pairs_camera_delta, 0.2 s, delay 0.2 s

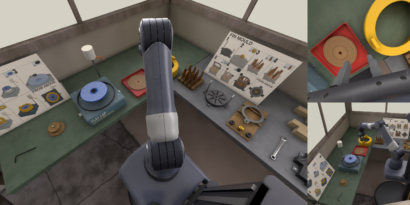R -31 -265 861, 0 56 83, 92 -32 22, 42. Base. Camera 714, 0 -57 -82

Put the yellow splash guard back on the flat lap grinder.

position x=+49 y=-17 z=+36 rotation rx=+0.2 ry=-9.8 rz=-14.8 | base forward=+0 left=+0 turn_left=+0.0
